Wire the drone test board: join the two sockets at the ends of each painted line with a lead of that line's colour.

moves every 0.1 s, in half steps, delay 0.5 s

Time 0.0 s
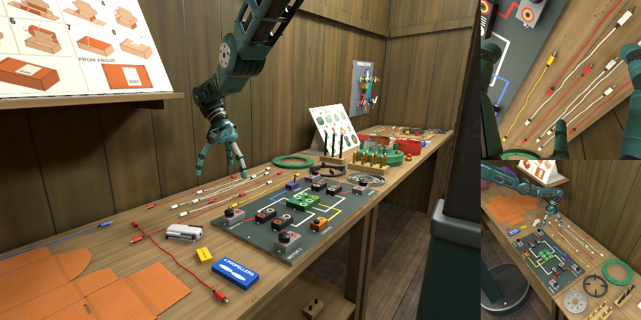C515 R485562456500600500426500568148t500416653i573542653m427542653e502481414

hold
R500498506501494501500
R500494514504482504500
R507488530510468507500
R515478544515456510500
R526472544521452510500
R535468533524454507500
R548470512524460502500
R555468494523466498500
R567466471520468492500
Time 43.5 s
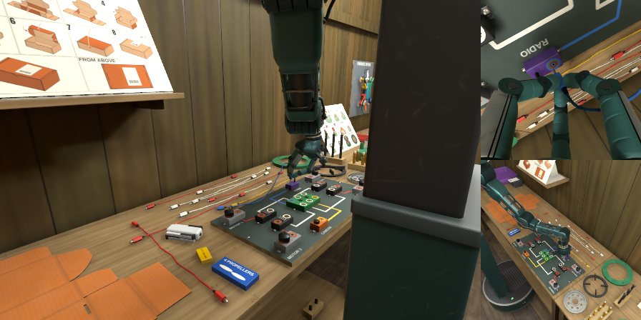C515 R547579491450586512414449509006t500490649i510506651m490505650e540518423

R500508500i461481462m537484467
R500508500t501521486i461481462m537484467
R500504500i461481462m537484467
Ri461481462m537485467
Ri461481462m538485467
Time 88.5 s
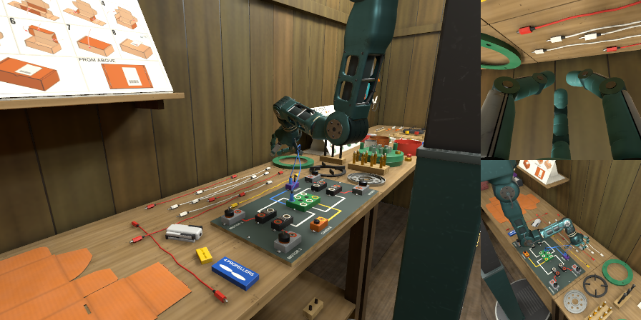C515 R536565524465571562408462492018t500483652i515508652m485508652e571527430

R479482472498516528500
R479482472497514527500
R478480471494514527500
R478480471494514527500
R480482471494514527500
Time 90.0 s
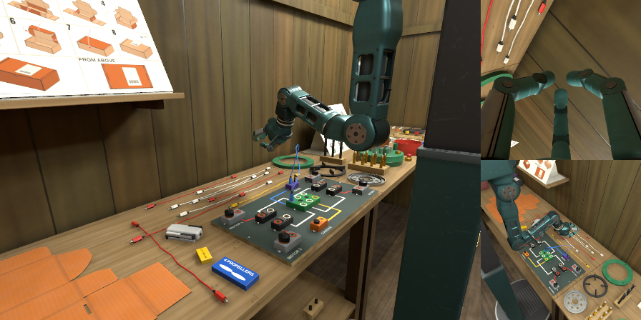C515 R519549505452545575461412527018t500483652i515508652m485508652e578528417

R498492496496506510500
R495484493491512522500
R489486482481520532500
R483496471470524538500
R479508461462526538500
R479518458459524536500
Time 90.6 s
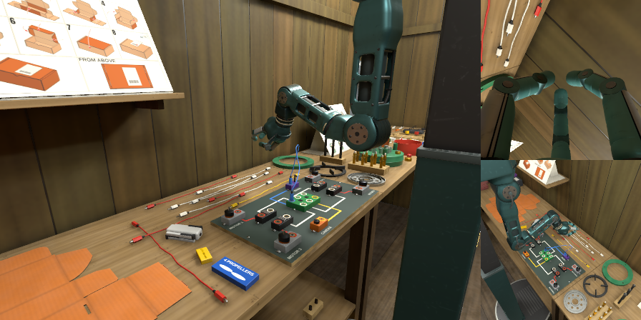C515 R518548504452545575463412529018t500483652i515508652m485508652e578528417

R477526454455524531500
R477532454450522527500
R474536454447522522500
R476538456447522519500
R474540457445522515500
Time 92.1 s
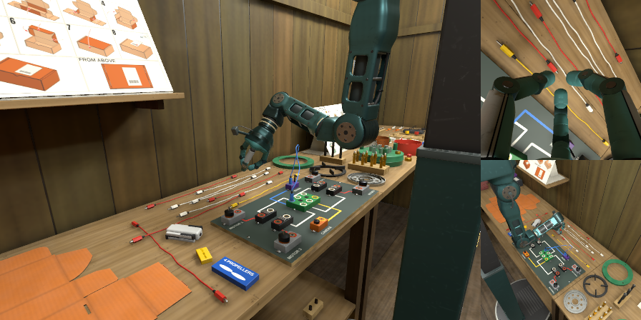C515 R504567476461587529543490590018t500483652i515508652m485508652e573528424

R497526494470514488500
R500514497484508494500
hold
hold
R481532482501502499500
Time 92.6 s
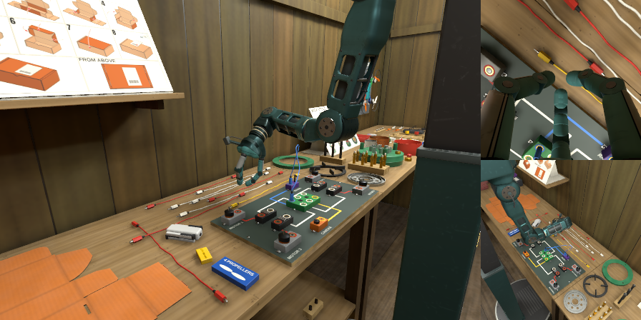C515 R500578469472595488558527577018t500483652i515508652m485508652e565526436

R463562466
R469560469
R485536486
R497520497501502501500
R500512500
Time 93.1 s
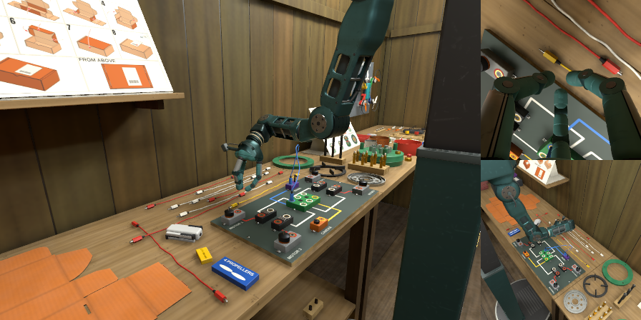C515 R500581468477594476564534569018t500483652i515508652m485508652e562524440

R497508497
R493508493
R491508489
R490508488t500500501i498499500m502499500
R493508490t500498501i496498500m504498500
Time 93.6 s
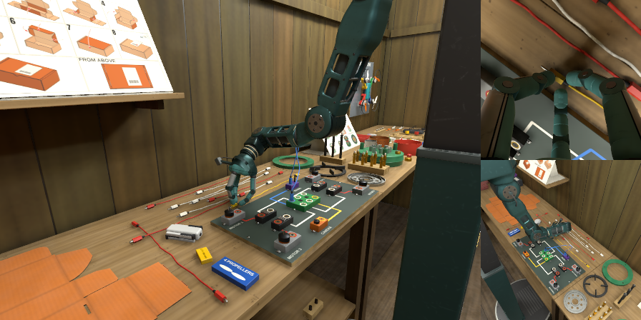C515 R495593462477594476565533568018t500483652i515508652m485508652e560524440

R495508493i496498500m504498500
R495508493t500504499i494496497m506496497
R495508493t500506498i494496496m506496496
R495506493i493496495m507496495
R497502494t500505498i491495495m508495495
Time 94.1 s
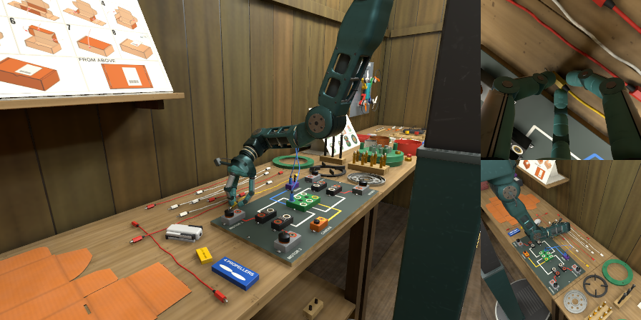C515 R493593461476594476565533568016t500484652i514508652m486508652e559524439

R500496497t500505498i490494495m510494495
R501488499t500506497i489494494m511494494
R501476499
R500464500t500507497i488493493m512493493
R500456500t500507497i487492492m513492492
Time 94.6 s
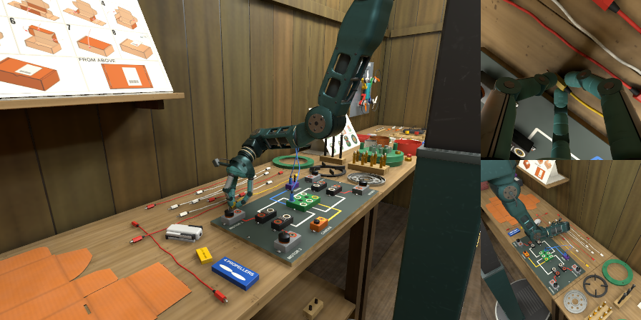C515 R492593460476594477565533568012t500486651i513507652m488507652e559524439

R501456499i486492491m514492491
R501470499t500507496i485491490m515491490
Rt500508496i484491490m516491490
Rt500509496i483491490m517490490
Rt500509495i482490489m518490489
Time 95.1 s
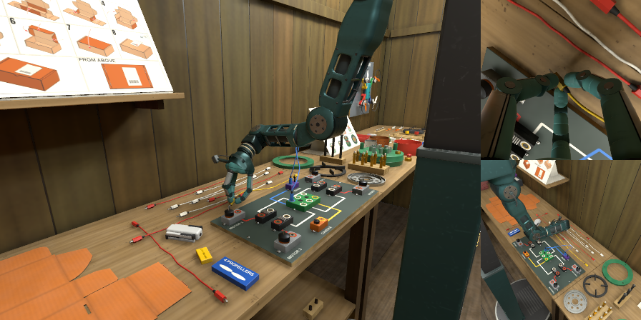C515 R492589460477594477566533568010t500488650i512507651m488507651e560525438

Rt500510495i481490488m519489488
R500498500t500510494i480489487m520489487
R500484500506498500500t500511494i479489486m521488486
R501466499513498501500t500512493i478488485m522488485
R510444498521498501500i477488484m523488484
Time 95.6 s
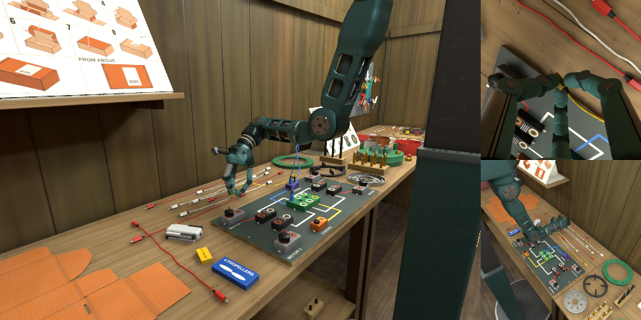C515 R492583460477594477566533568008t500489650i511507651m489506651e561525437

R521432495525502499500t500513492i476487483m524487483
R541430494528508496500t500514492i476487483m525487482
R561438493527514492500i475487482m525486481
R576446494524522489500t500515491i474486481m526486480
R583452495522526488500i473486480m527486480
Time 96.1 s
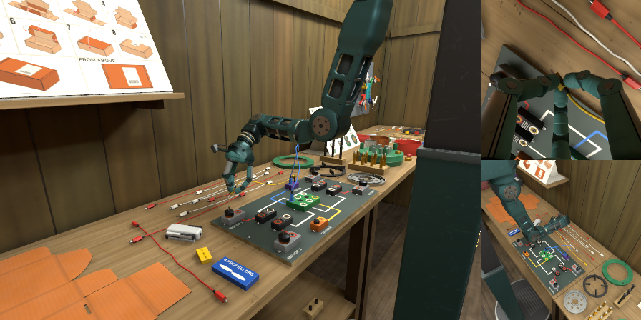C515 R492579460477595480565530570008t500489650i511506651m489506651e562525435

R586456495519530488500t500516491i472485479m528485479
R586460495515532487500t500517490i471485478m529485478
R583468495511532485500t500517489i471485477m530485476
R579474497509532484500t500518489i470484476m530484476
R576480497508534483500t500518488i469484475m531484474
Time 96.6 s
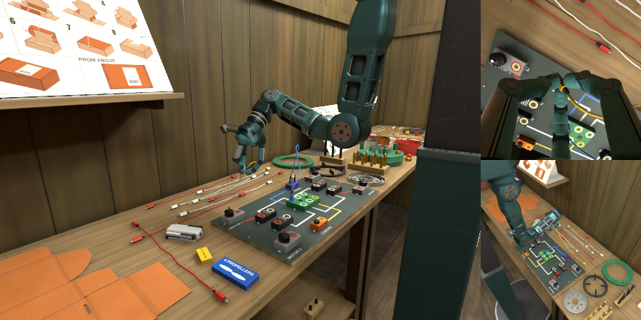C515 R504563459481598504572511568007t500490649i511506651m489506651e572528424

R572486499506534484500t500519488i468484474m532483474
R565496500499534486500t500520487i468483473m533483472
R558506502497532486500i467483472m533483472
R554510501496528480500t500521486i466483471m534483470
R552510499498524476500i465482469m535482469
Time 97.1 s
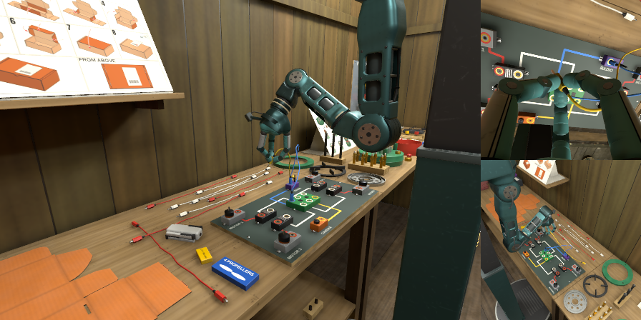C515 R526554458496598520588494547006t500490649i511506650m490506650e583528412

R550506500496524477500t500522485i465482469m535482468
R548508498495528482500t500523484i464482467m536482467
R542516498494530483500i464482467m536482467
R537530499492528482500i464482467m536482466
R527546500489524476500t500522485i464482467m536482467
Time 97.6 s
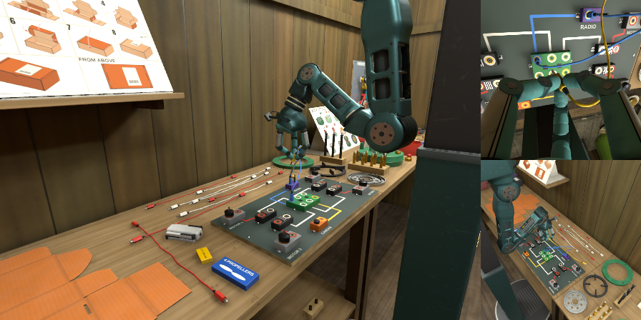C515 R544553458515597519596481520006t500490649i511506650m490506650e587527406

R518560501486520474500i464482467m536482467
R507576501488514478500i464482467m536482467
R503582500492508485500i464482467m536482467
R501574499495504493500i464482467m536482467
R501558499i464483467m536482467
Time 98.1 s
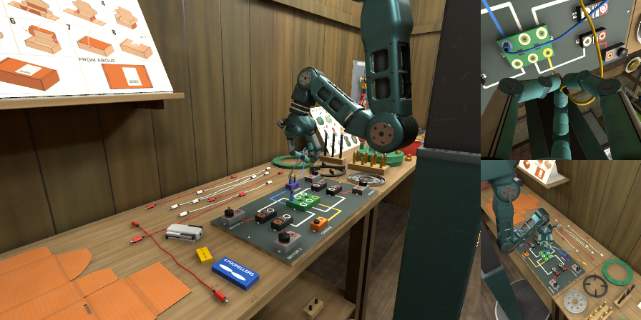C515 R556557458535593508594465498006t500491649i510506650m490506650e587527405

R500534500t500525483i465480468m535480468
hold
hold
hold
hold
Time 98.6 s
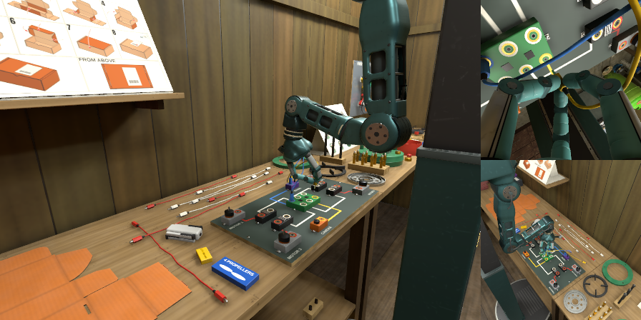C515 R559575457551586495586449492006t500491649i510506650m490506650e586527408

R501502499501498499500
R503506497
R503508497
R501506499503500500500
R500508500
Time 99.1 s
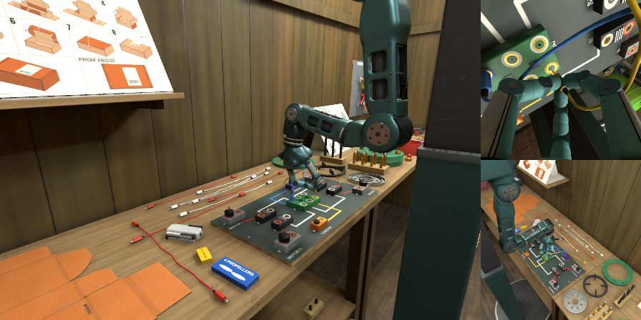C515 R559579457550586494586449492006t500491649i510506650m490506650e586527408

R500508500
R500506500
hold
hold
R501504501
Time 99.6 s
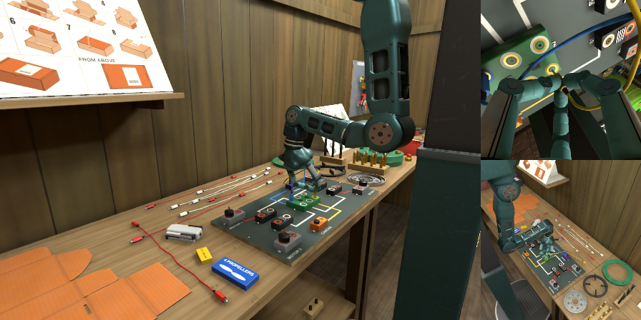C515 R559581457551586496586449492006t500491649i510506650m490506650e587527407

R503510500
R503512500
R503514500
R501514501
R503516500
R503520500
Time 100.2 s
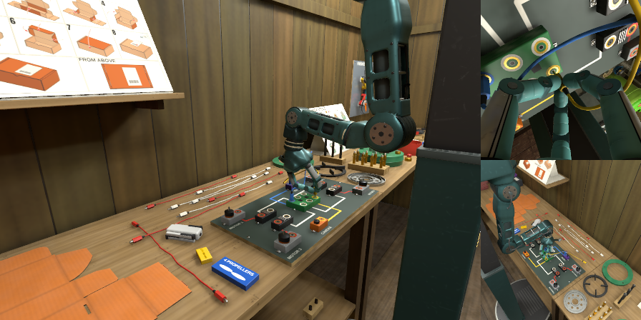C515 R559582457551586496586449491006t500491649i510506650m490506650e587527407

R506522500
R506520500
R508522500
R508522500
hold
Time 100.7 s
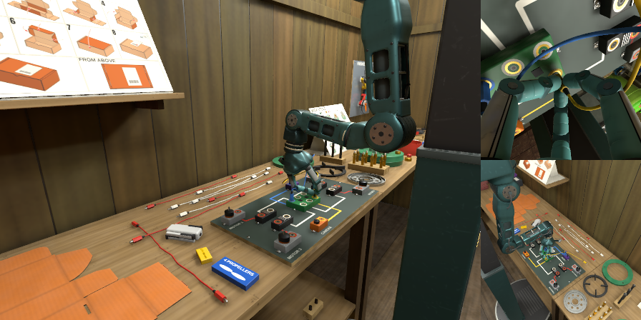C515 R559584457551586497586449491005t500491649i511506650m490506650e587527407

hold
R506510500
R500502500
R500500500
R500498500t500522485m535480468
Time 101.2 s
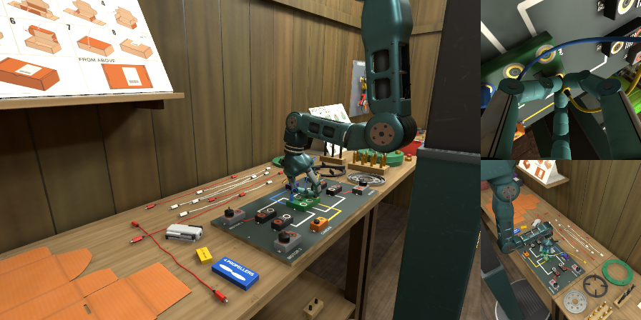C515 R559585457550586497586450491005t500493647i511506650m489506650e587527407

R500498500t500515491i473484479m527484479
Rt500501500i490494494m510494494
Rt500490504i504502501m496502501
Rt500489505i506503502m494503502
Rt500489504i506503501m494503501
R500500500t500491503m496502501
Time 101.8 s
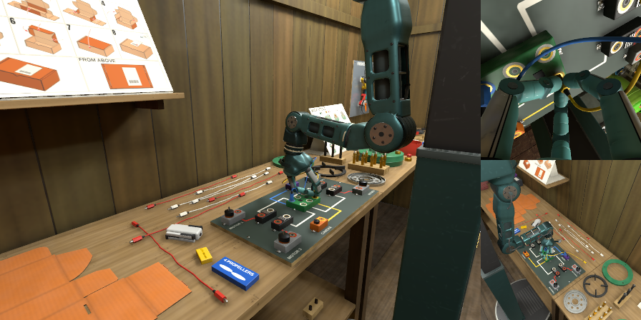C515 R559585457551586496586449491005t500492648i511506651m490506650e587527407

Rt500491503i501500500m499501500
Rt500491503
R499498501t500491503
R499492501t500490503
R499488499t500491503
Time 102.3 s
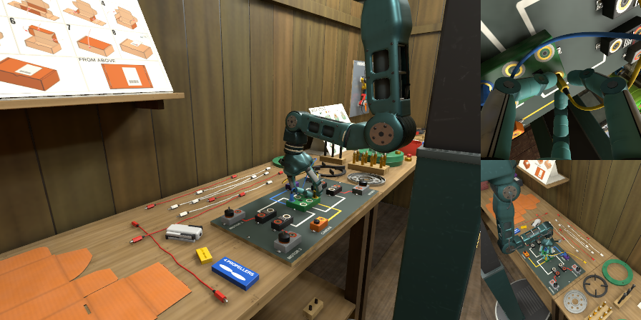C515 R559585457551586496586449491019t500485651i516509652m484509652e587527407

R499488499
R500492500t500498501
Rt500501500
R500498500t500503500
Rt500503499
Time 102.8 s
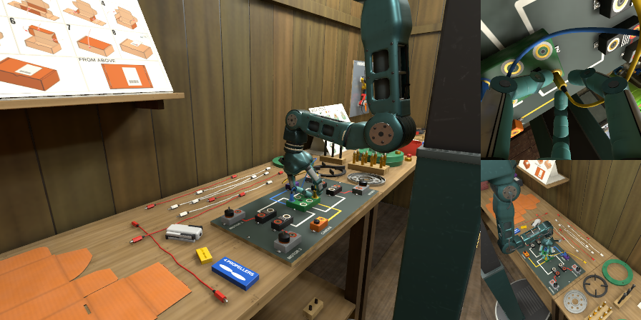C515 R559583457551586496586449491024t500478653i517510652m483510652e587527407

Rt500504499
Rt500504498
R500490500t500503499
R500472500
R500452500
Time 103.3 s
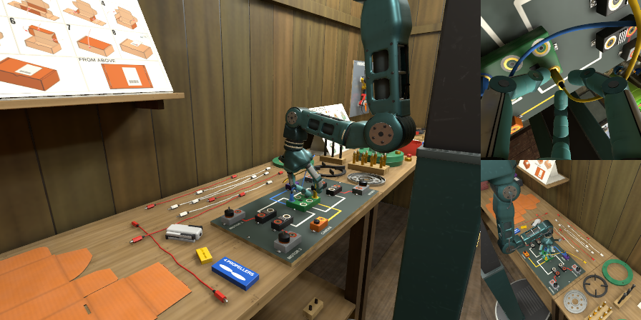C515 R559582457551586496586449491025t500477654i517510652m483510652e587527407

R500436500
R500430500503500503500t500501499i499499499m501499499
R501426501510498507500t500506498i493496497m507496497
R504428501517486502500t500501500i499499500m501499500
R504432504522468488500t500505498i494496497m507496497
R503438511528456479500t500498501i502501502m498501502
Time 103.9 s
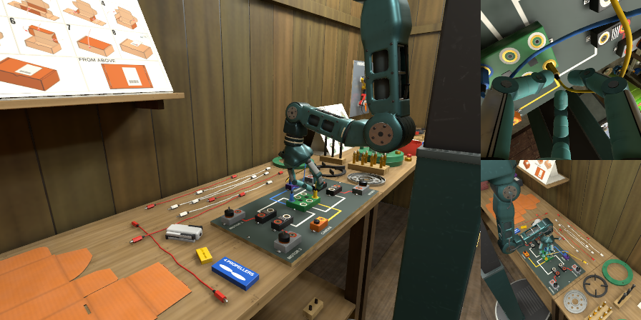C515 R559576457551586497586449492022t500481653i516509652m483510652e587527407

R504442525530452476500
R506446541530452476500
R509450558530452473500i502501501
R515454566526452469500
R524456571520454464500
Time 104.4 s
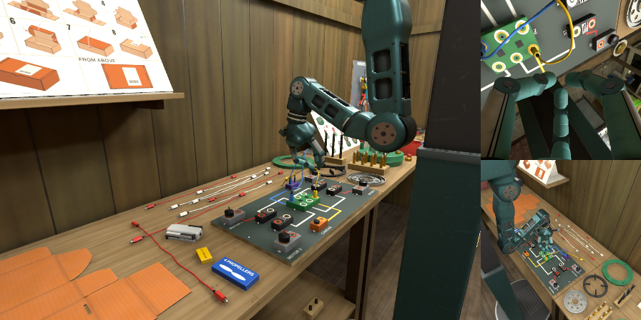C515 R560558458550586511587450495013t500485651i512507651m487507651e588527407

R522462567514452461500
R512472560507448463500
R502480551503446465500
R496482545500446465500
R496484540499446463500
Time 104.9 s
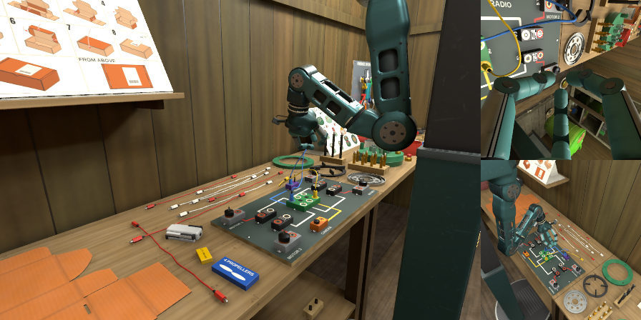C515 R562544470553565554571431514018t500483652i515508653m485508653e591526409

R497486535497448462500
R500488533494448459500
R503492530493450458500
R507496522490452458500
R511502518487454458500
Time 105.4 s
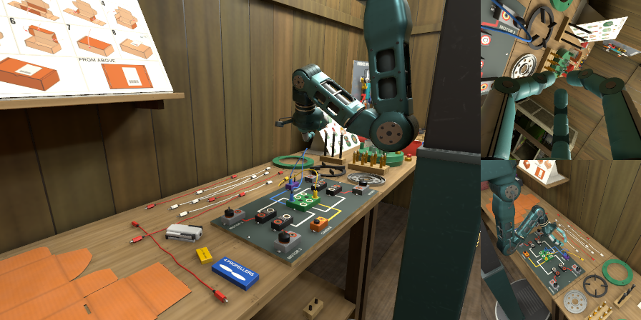C515 R564536486540546579534412534018t500483652i515509653m485509653e590526407

R513508512484454458500
R514514508481456458500
R514518505481456455500
R512518508484458455500
R508518512488458454500
